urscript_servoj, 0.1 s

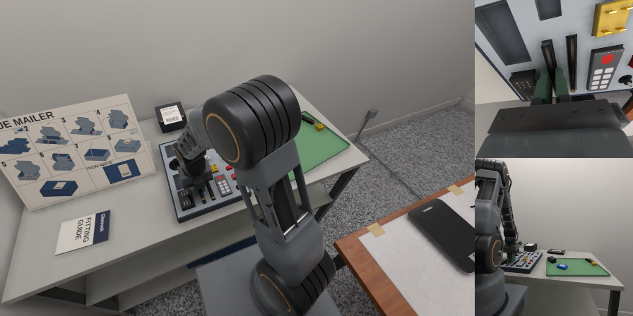R joints -18 21 122 0 37 17, 419 119 54, 0 0 -100, 3 -100 0, 10. Torso joints 469. Base. Head -21 50. Camera 11 139 672, 60 -23 -77, -36 -93 0
servoj([-0.3225, 0.3740, 2.1279, -0.0054, 0.6374, 0.3016])
rq_move(227)
set_torso([0.469])
set_base([0.000, 0.000, 0.0000])
set_head([-0.3719, 0.8777])

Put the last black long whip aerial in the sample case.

servoj([-0.3206, 0.3842, 2.1312, -0.0055, 0.6238, 0.2999])
rq_move(255)
set_base([0.000, 0.000, -0.0004])
